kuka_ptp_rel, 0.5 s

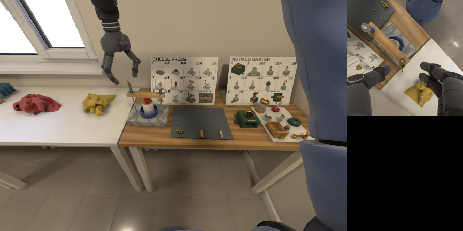R joints 133 3 -114 90 -69 43 54, 719 155 1085, 0 0 -100, -53 85 0, 72, tips 0 -48 177, 15 47 178, -15 47 178. Torso joints 527. Base. Head -6 42. Camera 139 -11 1349, 73 -8 -68, -11 -99 0

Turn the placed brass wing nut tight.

PTP_REL {A1 -0.48, A2 -1.49, A3 1.62, A4 -0.88, A5 -0.90, A6 -0.01, A7 3.75}
GRIP(72.5)
SET_thumb({thumb_x 0.0, thumb_y -1.1, thumb_z -0.1})
